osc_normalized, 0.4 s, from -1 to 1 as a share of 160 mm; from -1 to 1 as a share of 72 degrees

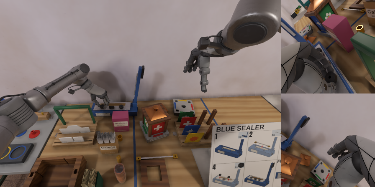R 510 -239 409, 0 0 -100, 100 0 0, 104, tips 9 -10 133, 25 112 135, 7 113 135, -11 113 131. L 731 176 85, 0 -1 -100, 21 98 -1, 19, tips 16 -34 134, 25 -70 134, 7 -67 135, -11 -44 68. Base. Head -6 40. Camera 143 -10 668, 76 -7 -65, -10 -100 0

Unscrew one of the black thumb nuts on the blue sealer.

[-0.007, 0.008, 0.005, 0.000, 0.000, 0.000, -1.00, 0.000, 0.000, 0.000, 0.000, 0.000, 0.000, 0.000, 0.000, 0.000, 0.000, 0.000, 0.000, -0.007, 0.010, 0.003, 0.004, -0.007, 0.531, 0.93, 0.001, -0.018, -0.006, 0.000, 0.010, -0.001, -0.003, 0.007, -0.003, 0.000, 0.004, -0.015, 0.001, 0.000, -0.001, 0.000, 0.000]
